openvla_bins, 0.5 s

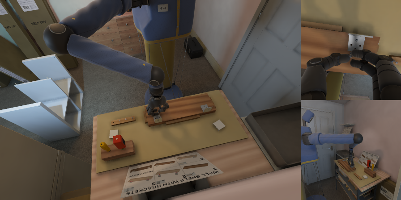R 51 83 952, 8 57 82, -96 26 -9, 1, tips 0 -14 158, 15 10 160, -15 9 160. Camera 914, -7 -57 -82

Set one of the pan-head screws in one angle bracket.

131 143 122 128 128 128 0 128 128 128 128 128 128 128 128 128
